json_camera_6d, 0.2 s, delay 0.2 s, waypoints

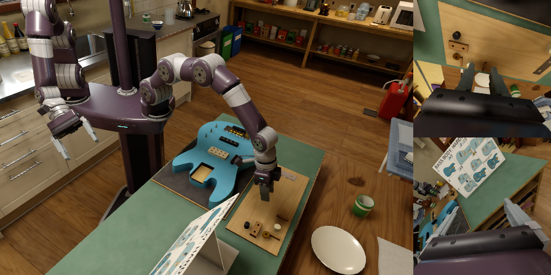R -412 32 884, 58 80 -16, -81 55 -18, 94. L 210 193 933, 16 84 52, 47 -53 71, 36. Base. Camera 1684, 6 -79 -61
{"right": {"position": [-0.412, 0.032, 0.884], "rotation": [0.058, -0.239, -0.969, -0.813, 0.552, -0.185], "gripper": 0.094}, "left": {"position": [0.210, 0.193, 0.933], "rotation": [-0.869, -0.132, 0.476, 0.468, -0.526, 0.710], "gripper": 0.036}, "base": [0.000, 0.000, 0.000]}

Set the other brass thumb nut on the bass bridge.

{"right": {"position": [-0.412, 0.032, 0.884], "rotation": [0.057, -0.240, -0.969, -0.813, 0.553, -0.185], "gripper": 0.094}, "left": {"position": [0.211, 0.270, 0.884], "rotation": [-0.896, -0.016, 0.445, 0.377, -0.557, 0.740], "gripper": 0.036}, "base": [-0.001, 0.001, -0.001]}
